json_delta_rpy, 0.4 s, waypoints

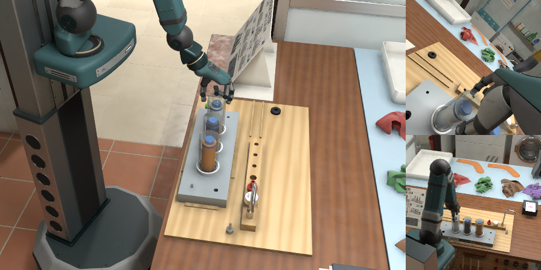R 466 107 181, 0 0 -100, 98 22 0, 41, tips 12 8 125, 20 83 126, 6 44 69. Base. Camera 922 -1009 1096, -31 68 -66, 90 43 3

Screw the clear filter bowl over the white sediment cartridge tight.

{"arm": {"position": {"x": 0.1, "y": 0.0, "z": 0.4}, "rotation": {"roll": 0.4, "pitch": 0.1, "yaw": 0.1}, "grip": 0.17, "thumb": {"thumb_x": -13.4, "thumb_y": 19.4, "thumb_z": 0.2}, "index": {"index_x": 14.2, "index_y": -18.6, "index_z": -1.4}, "middle": {"middle_x": 0.0, "middle_y": 0.0, "middle_z": -0.8}}, "base": {"forward": 0.0, "left": 0.0, "turn_left": 0.1}}
